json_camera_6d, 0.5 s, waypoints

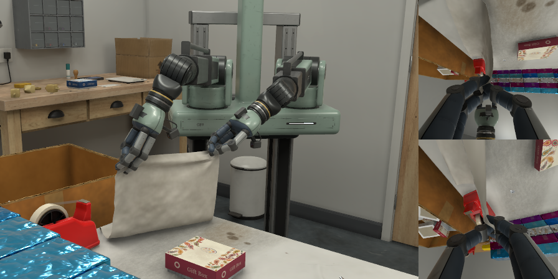R -189 57 1105, -47 88 -10, 54 20 -82, 0, tips 0 2 142, 12 1 146, -12 2 147. L 11 31 1235, -72 61 -33, 54 20 -82, 0, tips 0 -1 141, 12 -5 147, -12 4 142. Camera 1259, 2 -97 -23
{"right": {"position": [-0.189, 0.057, 1.105], "rotation": [0.697, 0.436, 0.569, 0.544, 0.196, -0.816], "gripper": 0.000, "thumb": [0.000, 0.002, 0.142], "index": [0.012, 0.001, 0.146], "middle": [-0.012, 0.002, 0.147]}, "left": {"position": [0.011, 0.031, 1.235], "rotation": [0.435, 0.765, 0.476, 0.544, 0.198, -0.815], "gripper": 0.000, "thumb": [0.000, -0.001, 0.141], "index": [0.012, -0.005, 0.147], "middle": [-0.012, 0.004, 0.142]}}

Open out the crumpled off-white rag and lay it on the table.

{"right": {"position": [-0.134, 0.169, 1.044], "rotation": [0.680, 0.500, 0.536, 0.574, 0.093, -0.814], "gripper": 0.000, "thumb": [0.000, 0.027, 0.124], "index": [0.012, -0.025, 0.130], "middle": [-0.012, -0.025, 0.131]}, "left": {"position": [0.067, 0.144, 1.173], "rotation": [0.435, 0.764, 0.477, 0.547, 0.197, -0.814], "gripper": 0.000, "thumb": [0.000, -0.023, 0.125], "index": [0.012, 0.022, 0.131], "middle": [-0.012, 0.019, 0.133]}}
